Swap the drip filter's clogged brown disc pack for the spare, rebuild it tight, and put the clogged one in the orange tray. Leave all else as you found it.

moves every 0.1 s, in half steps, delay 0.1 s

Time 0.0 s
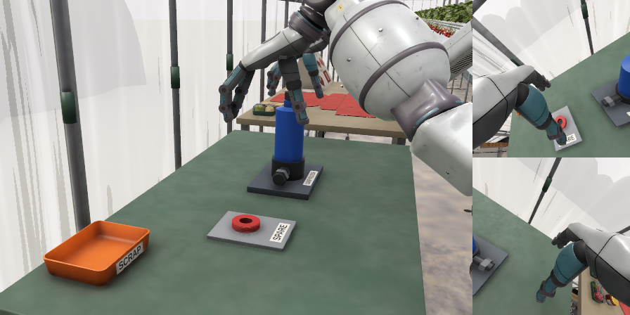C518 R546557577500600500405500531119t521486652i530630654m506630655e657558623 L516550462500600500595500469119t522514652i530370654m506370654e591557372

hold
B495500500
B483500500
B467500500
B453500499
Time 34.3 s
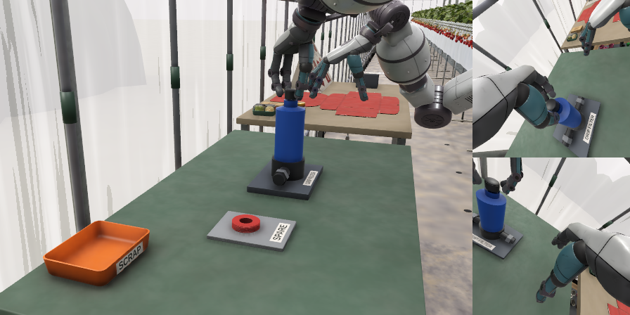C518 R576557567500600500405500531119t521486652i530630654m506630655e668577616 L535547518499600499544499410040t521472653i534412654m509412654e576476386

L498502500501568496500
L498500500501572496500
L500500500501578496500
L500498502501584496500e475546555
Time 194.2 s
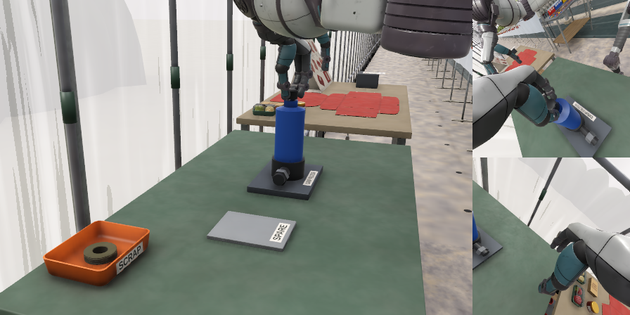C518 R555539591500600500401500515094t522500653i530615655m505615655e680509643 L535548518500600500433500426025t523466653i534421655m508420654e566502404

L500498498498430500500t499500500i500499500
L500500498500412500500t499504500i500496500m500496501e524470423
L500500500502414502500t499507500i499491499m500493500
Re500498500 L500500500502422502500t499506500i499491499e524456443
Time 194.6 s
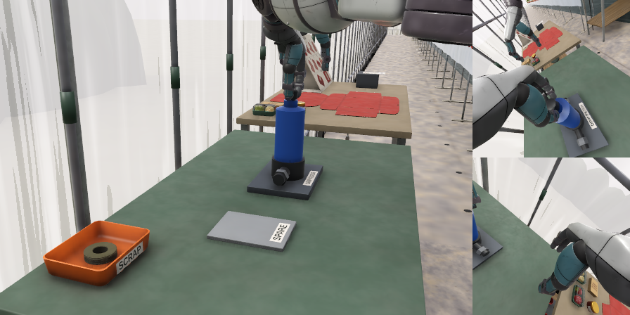C518 R555539591500600500401500515094t522500653i530615655m505615655e680509643 L535548518500600499478499403030t522468653i534418655m508418655e569498394

L500500500502426502500t500502500i500495500
L500500500502428502500i501500500m501498500
L502500500502430502500e515448486
L502500500500432500500i500501500
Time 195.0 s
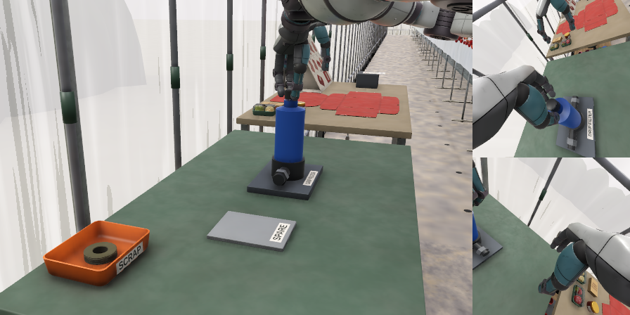C518 R555539591500600500401500515094t522500653i530615655m505615655e680509643 L534548518500600500524500403040t521472653i534411654m509413654e573488385

L500498500500430502500e504472507
L500500500500428502500
L500502502500426502500
L500500502498420502500e491466549
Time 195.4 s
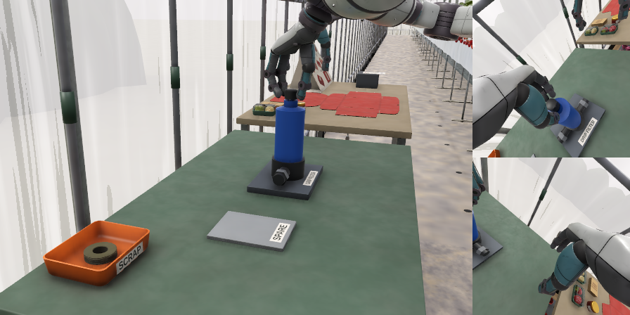C518 R555539591500600500401500515094t522500653i530615655m505615655e680509643 L535547518501600500573500431040t522472653i534412654m509412654e574481386

L500500502498412502500
L500498502498404502500e484466585
L500502500498396500500e484466602
L498500502496390501500
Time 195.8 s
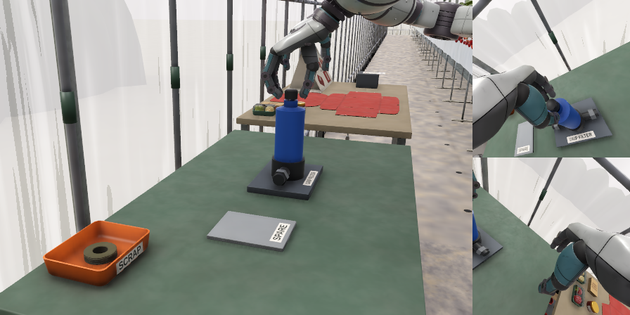C518 R555539591500600500401500515094t522500653i530615655m505615655e680509643 L535548518501600501598500480040t522472653i534412654m509412654e572476398

L500498502496390501500e486482622
L502500502496390501500e493484623
L500500502496388501500e508458625
L500500502496388501500e520442627
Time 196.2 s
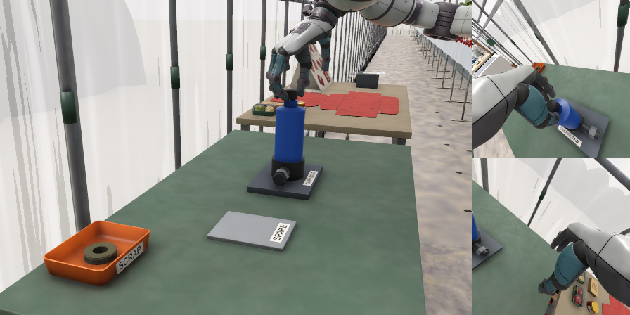C518 R555540591500600500401500515094t522500653i530615655m505615655e680509643 L535548518500600502577498564040t522472653i534412654m509412654e569471420

L500496502496388501500e528442617
L502496502496400499500t500498500i500502500m500503500e518476590
L500496502496424499500t500494500i500505500m500507500
L500500500498452498500t500491500i500509500m500510500
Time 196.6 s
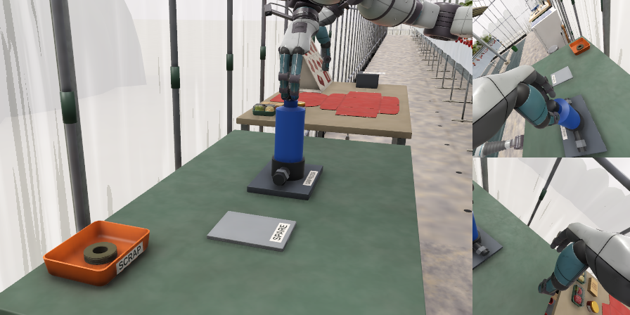C518 R555540591500600500401500515094t522500653i530615655m505615655e680509643 L535547518499600501519499598039t522471653i534412654m509412654e573462442

Lt500490500i500510500m500505500
Lt500502500i500504500m500505500
Li500504500m499500500
Lt501491498i499502499m499505498
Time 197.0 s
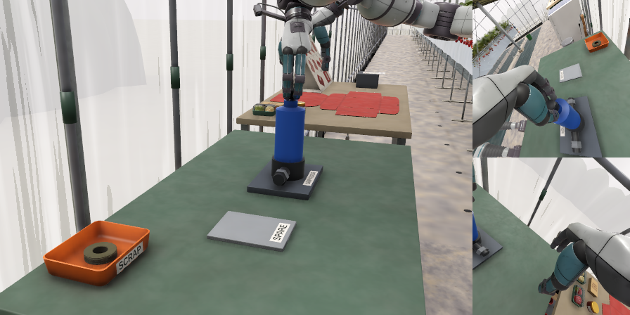C518 R555539591500600500401500515094t522500653i530615655m505615655e680509643 L535547518500600500498500600026t521467653i534422654m509420655e573464446

Lt501479495i499508498m499509496
Lt502477494i499509497m500510496
L500500500500498500500t502479494
Lt502479494m500510496
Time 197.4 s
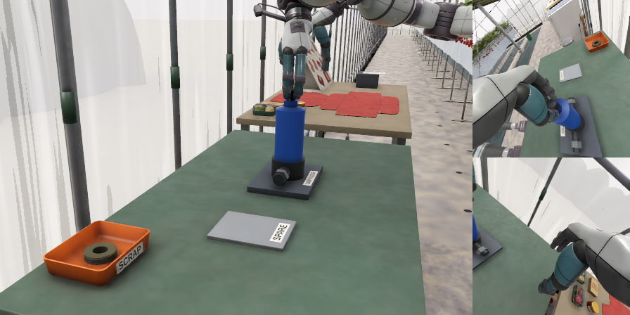C518 R555540591500600500401500515094t522500653i530615655m505615655e680509643 L535547518500600500498500600022t522465653i534423654m509422654e573464446

Li498509497
L500500500
Lt502476493i498510497m499511496
L500500500500502500500
L502500500500514500500
L502500500500532498500e506482488
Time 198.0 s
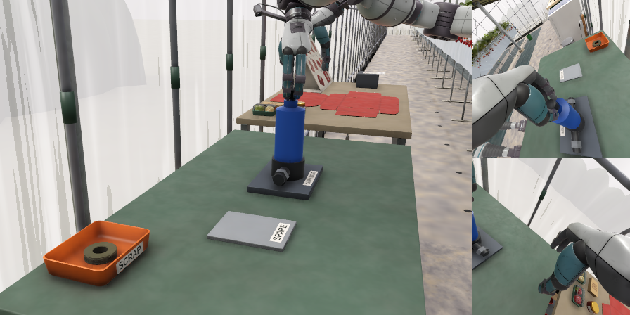C518 R555539591500600500401500515094t522500653i530615655m505615655e680509643 L535547518500600500499500600022t522464653i534423654m509422654e573464446

L500500498500564498500t502475492i498511496
L500500498500592500500t502474491i498512496m500512495
L502500498502606500500e508468425
L499500496502610500500
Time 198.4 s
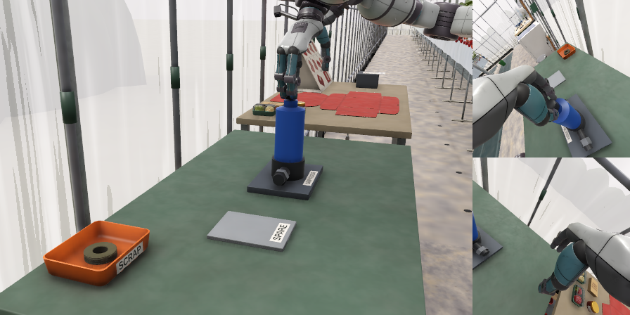C518 R555540591500600500401500515094t522500653i530615655m505615655e680509643 L535547518500600499548500588021t522464653i533423654m509422654e574460440

L500502498502612500500e498502392
L500500498502612500500e492530375
L499500496502610500500
L497502497502610500500e507532374
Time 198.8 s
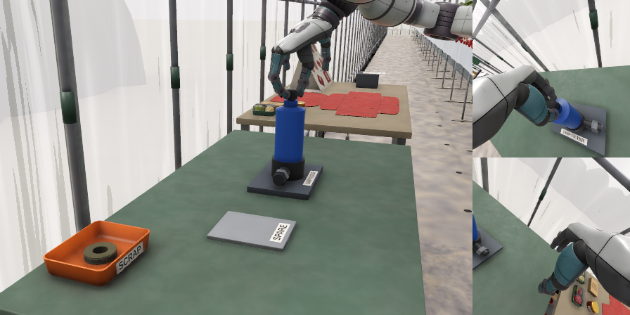C518 R555539591500600500401500515094t522500653i530615655m505615655e680509643 L535547518501600499597500525021t523464653i533423654m509422654e574460419

L497502497504604499500
L497502497503598497500e511538401
L497502497503588497500
L498502498504578499500
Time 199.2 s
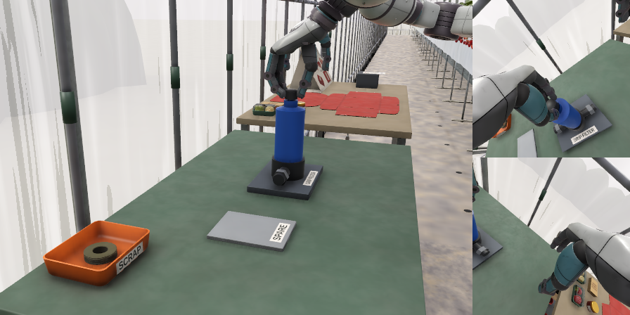C518 R555539591500600500401500515094t522500653i530615655m505615655e680509643 L535547518500600498588499453021t523464653i534423654m509422654e575467397

L498502498504572499500e505534456
L498500498502568498500
L498500498502566498500
L498500500502566498500t500474492e488562484
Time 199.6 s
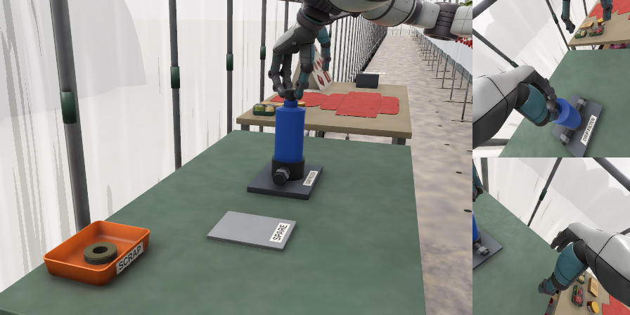C518 R555539591500600500401500515094t522500653i530615655m505615655e680509643 L535547518499600499554500416021t523464653i534423654m509422654e576473387

L498500500502566498500e480594492
L498500500501568496500e477602505
L498500500501572496500
L500500500502576498500
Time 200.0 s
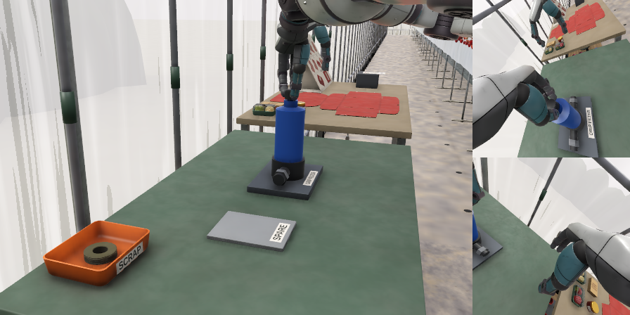C518 R555539591500600500401500515094t522500653i530615655m505615655e680508643 L535547518499600500508500400021t523464653i534423654m509422654e573490386

L500500500500584498500e477544554
L498500500500590498500t500475492i498511496m499511496
L498500502499584496500t500488497i499506498m499506498e477524581
L498500502500566498500t501500500i500501500m500501500
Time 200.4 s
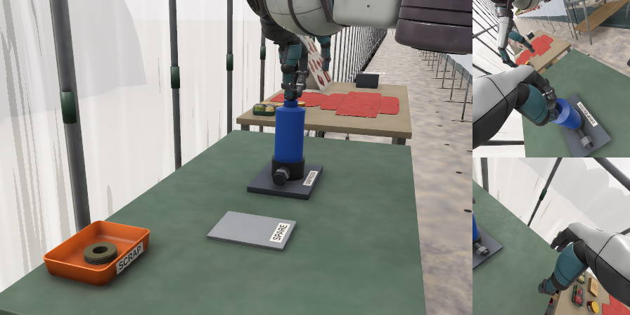C518 R555539591500600500401500515094t522500653i530615655m505615655e680509643 L535548518499600501449500414021t522464653i534422654m509422654e568500396

L500498502498532498500t500501500i500499500m501500500
L500500500498492498500t499501500m501499500
L500500500498454498500i500499500m500499500e511490457
L500500498498424500500t499500500i500499500m500498500
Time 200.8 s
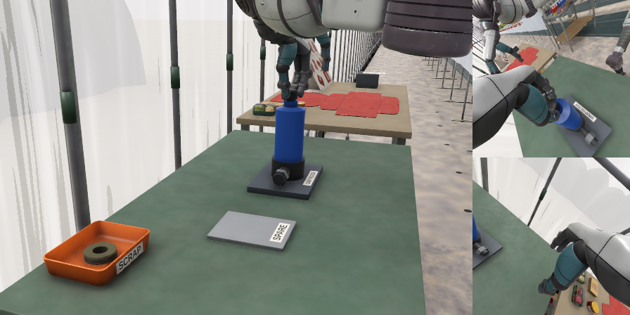C518 R555540591500600500401500515094t522500653i530615655m505615655e680509643 L535548518500600500439500421026t523467653i534421654m510421654e566502404

L502500498500412500500t500504500i500494500m500493500e525466421
L502500500502414502500t500507500i500491500m500490500
L500500500502420502500t499505500
L500500500502424502500t499502500i500497500m500497500e522448460
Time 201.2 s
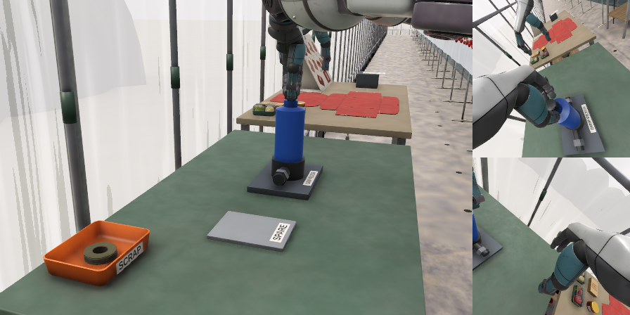C518 R555539591500600500401500515094t522500653i530615655m505615655e680508643 L535548518500600499495499400038t522472654i534414654m509413655e570496390

L500500500502426502500
L500498500500428502500
L502500500500430500500t500499500m500501500
L500500500500428502500
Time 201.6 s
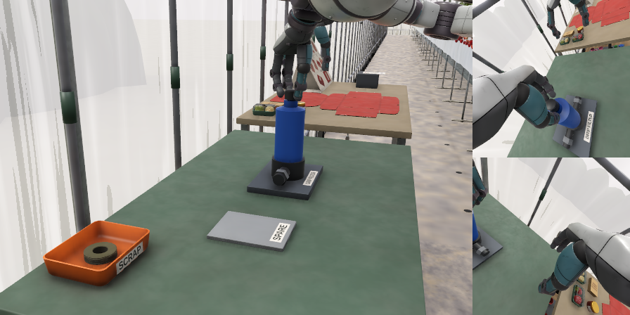C518 R555539591500600500401500515094t522500653i530615655m505615655e680508643 L535547518501600499546499411040t522473654i534412654m509411655e574485385

L498502500500426502500
L498500500500424502500
L500500500498418502500
L500498502498410502500e486470573
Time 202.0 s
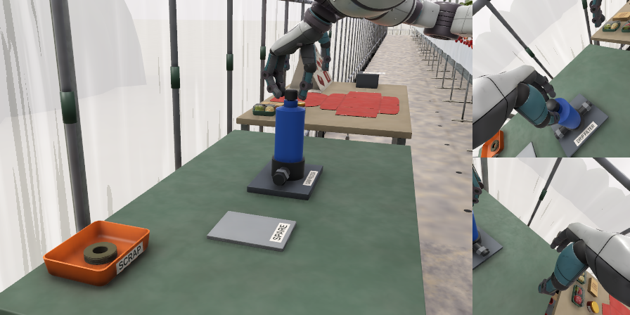C518 R555539591500600500401500515094t522500653i530615655m505615655e680508643 L535548518501600501581500441039t522472653i534412654m509412654e574480388

L500498502498400502500
L500498502496394501500e482472613
L500500502496390501500e484476620
L500500502496388501500e488482621
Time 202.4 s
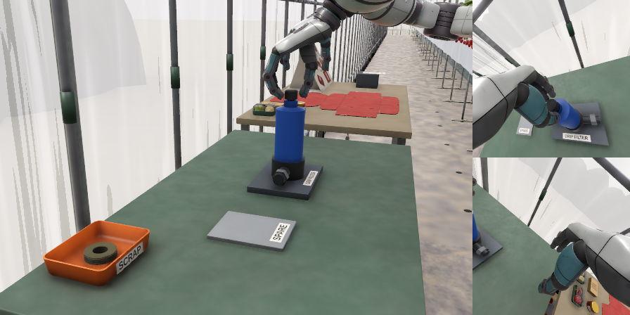C518 R555539591500600500401500515094t522500653i530615655m505615655e680509643 L535547518501600502599499517039t522472653i534412654m509412654e570475405

L500502500494388501500e503460631
L500500500494388499500e519436629
L500496502496388501500e527434623
L502496502496390501500t500498500m500501500e524458607
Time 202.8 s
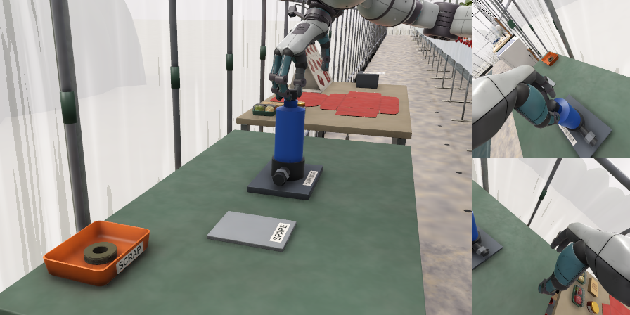C518 R555540591500600500401500515094t522500653i530615655m505615655e680509643 L535548518500600501555499583039t522472653i534412654m509412654e571467430

L500496500496410499500t500495500i500504500m500505500e515484577
L498498500498434498500t500492500i500507500m500508500
L498500500498464498500i500510500m500510500
L500500500498486498500t500499500i500504500m500505500
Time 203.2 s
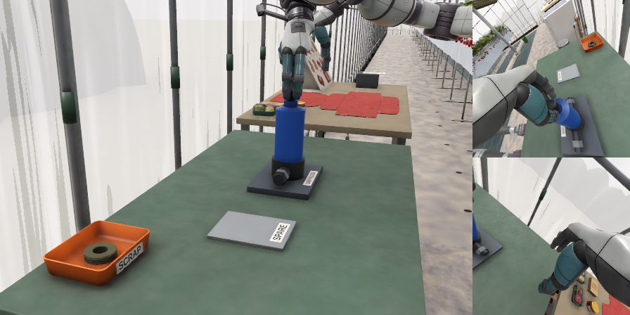C518 R555540591500600500401500515094t522500653i530615655m505615655e680509643 L535547518500600501500499600029t521467654i534417654m509418655e574462445

L502500500t500501500i500505500m500501500
Lt501495499i500501500m499503499
L500500500500502500500t501483496i499506498m499507497
L500500500500514500500t502477494i498508497m499510496
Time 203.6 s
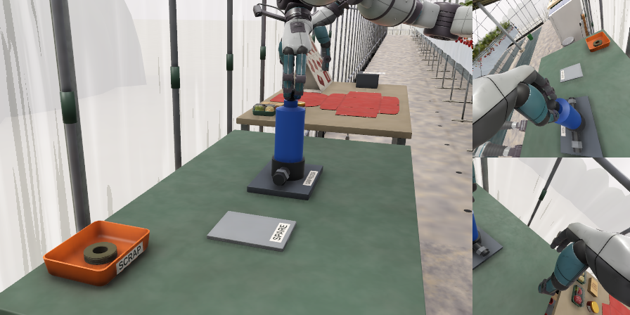C518 R555539591500600500401500515094t522500653i530615655m505615655e680509643 L535547518500600500497500600025t521466654i534421655m509421655e574463447

L500500500500530500500t502479494
L500500498500558500500i499509498m500510497e508474470
L500500498502588500500t501479493i499510497m500510496
L499500496502606500500e508466426
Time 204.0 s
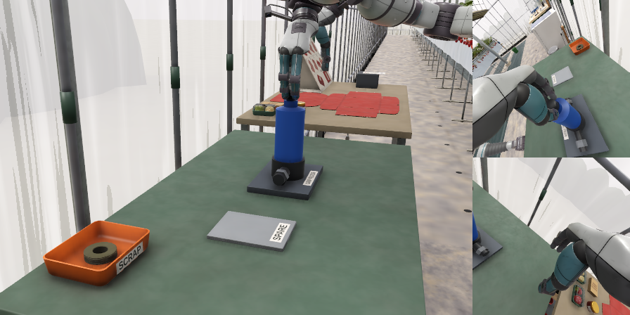C518 R555539591500600500401500515094t522500653i530615655m505615655e680509643 L535548518500600500528500596022t522464653i534422654m509422654e574461444

L499502496502612500500t501476493i498511497m499511496
L500502498502612500500t502473491i498512496m499512495e493512387
L498502498502610500500t502471490m499512495
L497502497502610500500t502472491i498513496
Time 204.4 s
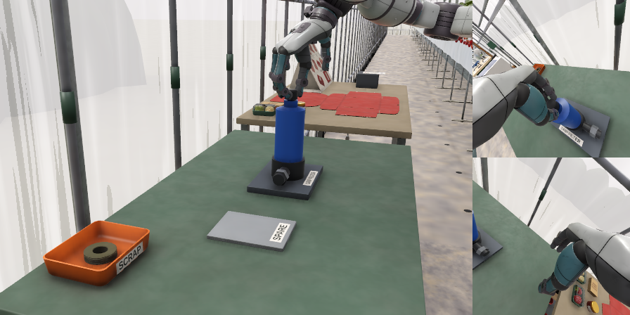C518 R555539591500600500401500515094t522500653i530615655m505615655e680509643 L535548518501600499589500546021t522464653i534422654m509422654e575457426

L498502498502610500500i498512496e507526375
L498502498504606499500
L498502498504598499500e510536399
L498502498504590499500
